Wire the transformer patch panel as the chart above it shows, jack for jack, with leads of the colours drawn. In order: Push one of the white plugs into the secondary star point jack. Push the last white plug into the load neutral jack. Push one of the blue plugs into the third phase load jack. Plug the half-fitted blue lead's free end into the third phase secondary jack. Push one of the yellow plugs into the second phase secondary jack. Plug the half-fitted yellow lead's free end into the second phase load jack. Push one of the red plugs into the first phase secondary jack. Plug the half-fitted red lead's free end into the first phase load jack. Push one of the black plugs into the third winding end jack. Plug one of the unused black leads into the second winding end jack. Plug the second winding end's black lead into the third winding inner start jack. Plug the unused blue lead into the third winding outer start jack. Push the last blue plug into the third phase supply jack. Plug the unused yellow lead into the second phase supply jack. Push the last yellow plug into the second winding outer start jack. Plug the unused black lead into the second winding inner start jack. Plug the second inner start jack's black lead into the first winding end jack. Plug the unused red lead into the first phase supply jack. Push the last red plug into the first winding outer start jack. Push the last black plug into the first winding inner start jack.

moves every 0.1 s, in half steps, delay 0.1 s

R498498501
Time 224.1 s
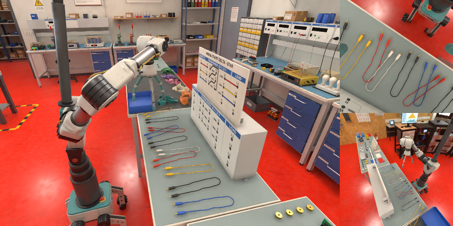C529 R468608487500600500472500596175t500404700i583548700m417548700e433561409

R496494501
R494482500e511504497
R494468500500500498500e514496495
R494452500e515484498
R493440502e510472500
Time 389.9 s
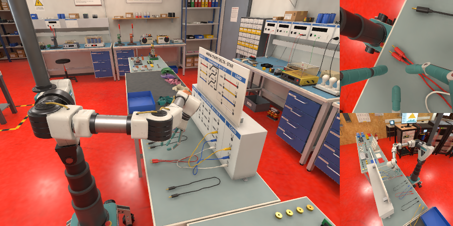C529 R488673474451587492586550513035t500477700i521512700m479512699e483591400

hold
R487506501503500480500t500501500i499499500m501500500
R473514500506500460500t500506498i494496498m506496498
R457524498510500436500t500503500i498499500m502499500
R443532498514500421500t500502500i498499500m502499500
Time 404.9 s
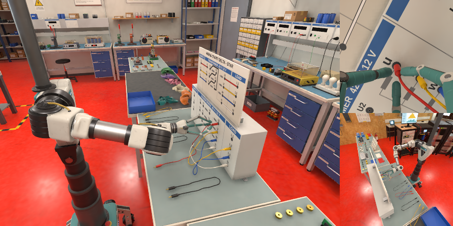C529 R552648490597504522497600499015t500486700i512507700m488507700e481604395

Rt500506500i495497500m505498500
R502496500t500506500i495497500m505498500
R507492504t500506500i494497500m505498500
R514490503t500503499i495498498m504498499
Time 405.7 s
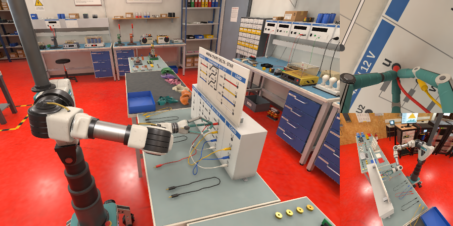C529 R554648490597504522496600499002t500496699i507504700m492504700e481603395

R534494504
hold
R526496502
hold
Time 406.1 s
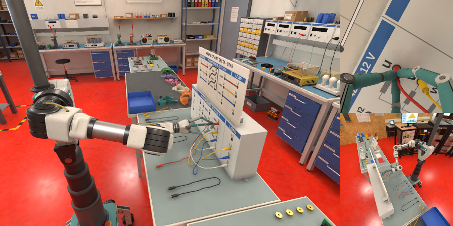C529 R555648490597504522496600499002t500495699i507503700m492504700e481603395

hold
hold
R516496500
R507496498t500505497i489494495m511495495
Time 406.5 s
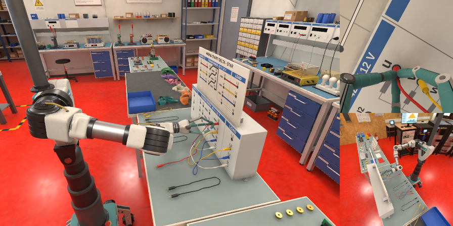C529 R555648490597504523496600499002t500495699i507503700m492504700e481603395

R493494496t500492500i502502499m499502499
R479490493500502500500t500483501i512508500m489507500
R457484489499500504500t500482502i514509501m488508501e502488482
R439476487498500508500t500490501m490506501e502480474
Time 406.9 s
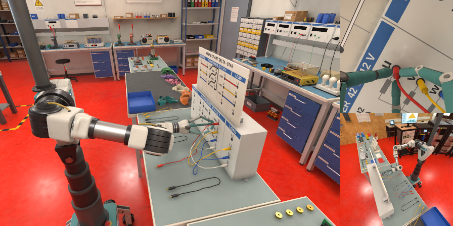C529 R554647490597504522496600499022t500482699i514508699m485508699e481603394

R425460485496500517500i503502500m497502500e504466468
R419448484495502530500e504452460
R416444481495504554500e503432453
R419452480495508579500e501426453
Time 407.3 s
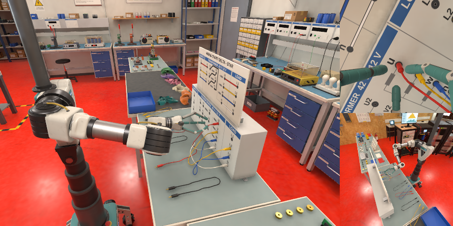C529 R543642487596516521484599497034t500476700i520512700m480512700e481599389

R426466482494512598500e500432461
R434484485492516607500
R441502489495524612500
R447514491498534615500
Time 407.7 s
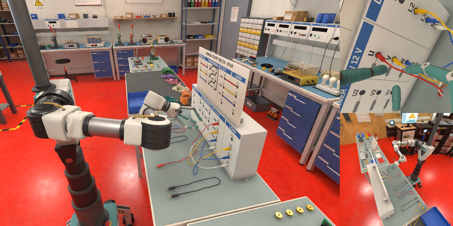C529 R531641483576563514437577497034t500476700i520512700m480512699e482587383

R448522493504552608500
R450526494509572597500
R451530492509592581500
R455532491506606565500e504516550
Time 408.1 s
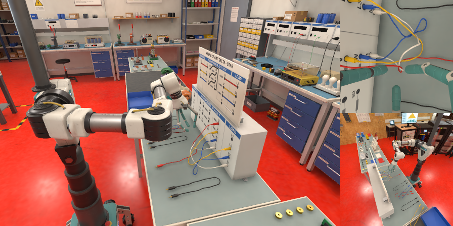C529 R520646480531595500408530524034t500476700i520512700m480512699e482582389

R459534490500614551500e503518546
R463532491492618541500e500520541
R463534491485618533500e501520544
R465532491479620528500e499516537
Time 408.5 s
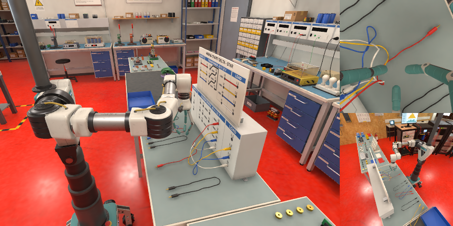C529 R512653478498600491436505577034t500476700i520512700m480512699e483585397

R465534491474620522500e500516535
R467532492469620517500e499506531
R467532492464618512500e499504529
R469532490459618508500e499504529
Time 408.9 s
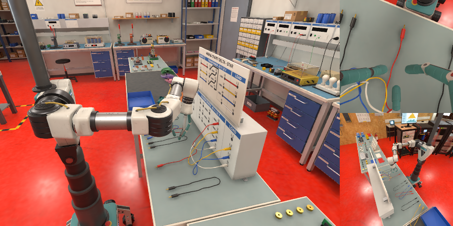C529 R505658476477596486497514599034t500476700i520512700m480512699e483587403

R469532492455616505500e499510529
R471530493452614502500e498512526
R471528493452602501500e498512524
R475524494457588500500e498510518
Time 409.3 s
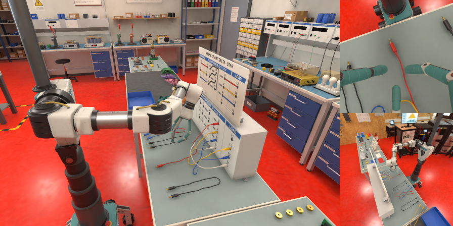C529 R500663474462591482555538574034t500476700i520512700m480512699e483588407

R479520495465568500500e499508514
R484512496473552500500
R488508497482532500500
R494502500
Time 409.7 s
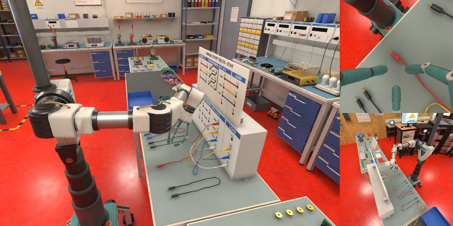C529 R496666473455587480577549540034t500476700i520512700m480512699e482589409

hold
hold
hold
R485518494500500502500t500503500i497498500m503499500
R472542487497500505500t500510497i489494497m511494497
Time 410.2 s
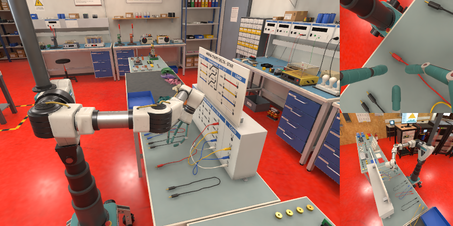C529 R496667473454586480579550535034t500476700i520512700m480512699e482589410

R460566480495500511500t500503500i498499500m501499500
R454578476495500513500m498501501
R451584475495500513500
R452582476495500513500t500499500
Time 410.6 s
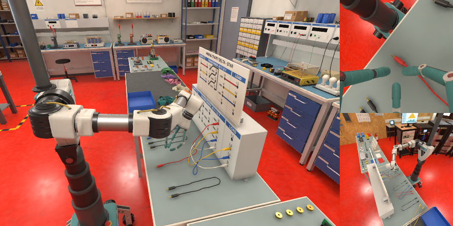C529 R491675470450584478577555534025t500481700i516509699m483510699e482595408

R456578479495500511500e491546496
R459574482496500509500e490542498
R467566485e492536500
R474558489e492532498
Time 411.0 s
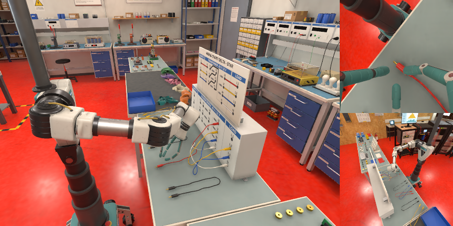C529 R483688466444579476573561532028t500480700i517510699m482510700e481603407

R483548496
R488540497
R492532500
R496526501
